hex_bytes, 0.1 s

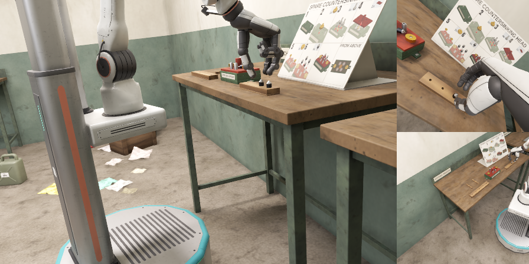R 182 128 1069, 4 100 2, 94 -5 35, 32, tips 21 40 177, 34 94 178, 9 94 177, -14 58 93, -30 55 85. Base. Camera 1058, -3 28 96, 99 11 0

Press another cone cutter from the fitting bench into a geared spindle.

800800800800800800C35800800800800800800800800800800800800800800800800800800
